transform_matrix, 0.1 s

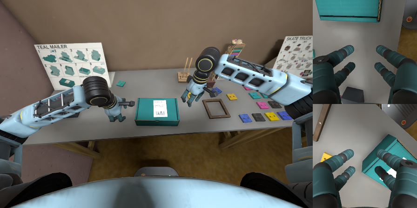R 455 -177 981, 0 -1 -100, -63 78 0, 38, tips 19 -27 131, 19 27 131, -19 27 131, -19 -27 131. L 394 176 962, 26 0 -97, -97 0 -26, 38, tips 19 27 131, 19 -27 131, -19 -27 131, -19 27 131. Base. Head 0 54. Camera 126 0 1405, 58 0 -81, 0 -100 0
right matrix: -0.775 -0.632 -0.005 0.455 -0.632 0.775 -0.005 -0.177 0.007 -0.001 -1.000 0.981; gripper: 0.038; thumb: 0.019 -0.027 0.131; index: 0.019 0.027 0.131; middle: -0.019 0.027 0.131; ring: -0.019 -0.027 0.131
left matrix: 0.001 -0.966 0.259 0.394 -1.000 -0.001 0.001 0.176 -0.001 -0.259 -0.966 0.962; gripper: 0.038; thumb: 0.019 0.027 0.131; index: 0.019 -0.027 0.131; middle: -0.019 -0.027 0.131; ring: -0.019 0.027 0.131
base: 0.000 0.000 0.000
head: -0.001 0.949

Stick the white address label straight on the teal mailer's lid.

done
